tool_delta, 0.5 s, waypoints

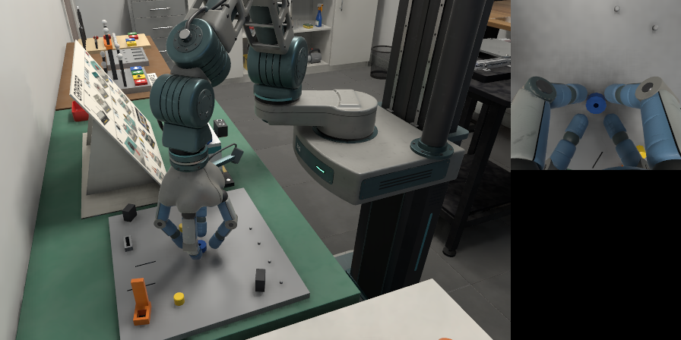R -105 471 528, 0 100 0, -3 0 -100, 35, tips 0 -27 157, 27 0 158, 0 27 158, -27 0 157. Base. Camera 1359, 0 53 85, 100 1 0

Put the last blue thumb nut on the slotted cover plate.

R500500508500500500469t500516496i480500494m500479493r519500494 B500500500
